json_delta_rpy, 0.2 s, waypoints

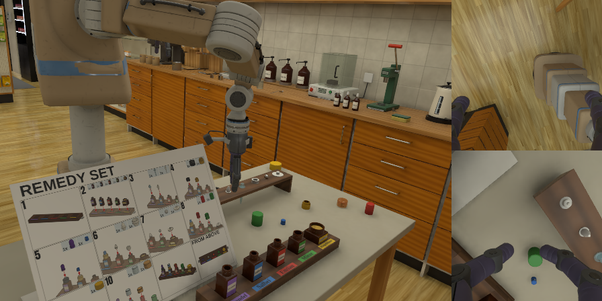R 322 -362 138, 1 -1 -100, 40 92 0, 28, tips 0 -23 146, 0 22 146. L 345 323 418, 0 0 -100, 0 -100 0, 126, tips 0 75 146, 0 -74 147. Base. Camera -142 -1148 547, 45 83 -33, 89 -46 6

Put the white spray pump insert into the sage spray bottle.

{"right": {"position": {"x": -13.0, "y": 51.1, "z": -12.3}, "rotation": {"roll": 0.2, "pitch": 0.5, "yaw": 16.5}, "thumb": {"thumb_x": 0.0, "thumb_y": -0.2, "thumb_z": 0.0}, "index": {"index_x": 0.0, "index_y": 0.4, "index_z": 0.1}}, "left": {"position": {"x": -0.1, "y": 0.9, "z": -0.1}, "rotation": {"roll": -0.1, "pitch": -0.1, "yaw": 0.0}}, "base": {"forward": -0.2, "left": -0.3, "turn_left": 0.0}}
